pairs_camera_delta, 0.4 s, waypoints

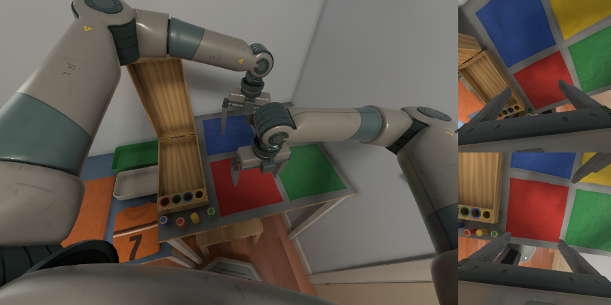R 87 83 572, -2 54 84, 97 -18 14, 128. L 47 -74 656, -12 68 72, 99 15 2, 128. Base. Head 10 52. Camera 676, 0 -61 -79

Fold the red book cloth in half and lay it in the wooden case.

R: position x=+0 y=+0 z=+0 rotation rx=+0.1 ry=+0.1 rz=+0.0 | L: position x=+2 y=+13 z=+20 rotation rx=+7.7 ry=-4.2 rz=-10.8 | base forward=+0 left=+0 turn_left=+0.0 | head pan=-0.1 tilt=+0.0
